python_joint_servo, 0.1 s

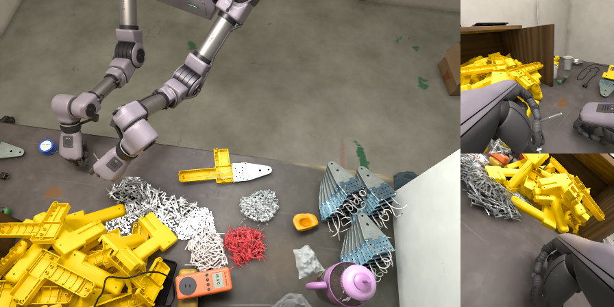R joints 35 -14 72 -1 -71 -18, 662 -111 12, 2 1 -100, 93 38 2, 0, tips 16 36 108, 21 53 109, 5 44 69, -11 41 61, -27 39 55. L joints 48 -14 75 17 -83 10, 689 36 164, -6 -50 -86, -98 19 -4, 0, tips 16 -39 108, 21 -51 109, 5 -44 65, -12 -42 57, -28 -40 52. Torso joints 343. Base. Camera 897 546 1132, -40 -15 -91, -42 91 3
right.servo_j([0.614, -0.253, 1.259, -0.013, -1.245, -0.305])
right.gripper.move(0.000)
right.move_thumb(0.016, 0.036, 0.108)
right.move_index(0.021, 0.053, 0.109)
right.move_middle(0.005, 0.044, 0.069)
right.move_ring(-0.011, 0.041, 0.061)
right.move_little(-0.027, 0.039, 0.055)
left.servo_j([0.832, -0.246, 1.308, 0.298, -1.448, 0.181])
left.gripper.move(0.000)
left.move_thumb(0.016, -0.039, 0.108)
left.move_index(0.021, -0.051, 0.109)
left.move_middle(0.005, -0.044, 0.065)
left.move_ring(-0.012, -0.042, 0.057)
left.move_little(-0.028, -0.040, 0.052)
torso.move(0.343)
base.move(0.000, 0.000, 0.000)

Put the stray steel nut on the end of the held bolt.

right.servo_j([0.599, -0.245, 1.302, 0.027, -1.242, -0.318])
right.move_thumb(0.016, 0.039, 0.107)
right.move_index(0.021, 0.051, 0.108)
right.move_ring(-0.012, 0.041, 0.061)
left.move_thumb(0.016, -0.041, 0.108)
left.move_index(0.021, -0.047, 0.106)
left.move_middle(0.005, -0.044, 0.066)
left.move_ring(-0.011, -0.041, 0.058)
left.move_little(-0.027, -0.040, 0.052)
base.move(0.000, 0.000, -0.001)
